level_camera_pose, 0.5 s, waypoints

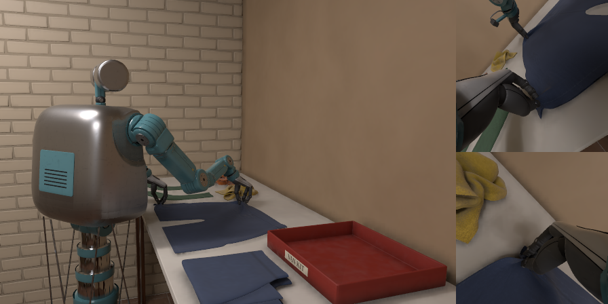R 79 502 1814, 0 100 -1, 95 0 32, 0, tips 15 28 124, 21 43 123, 4 44 124. L -329 501 1800, 0 100 0, -95 0 -32, 0, tips 18 -44 122, 22 -59 124, 3 -47 124. Base. Camera 520, 0 14 99, 100 -1 0
R520625703500600499595500532000t500500500i500500500m500500500 L418625700500600500405500468000t500500500i500500500m500500500 B500500500

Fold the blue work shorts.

R521619701499600503595500532000t504532488i497485492m502493496 L418617698499600500405499467000t501477489i498515494m502508496
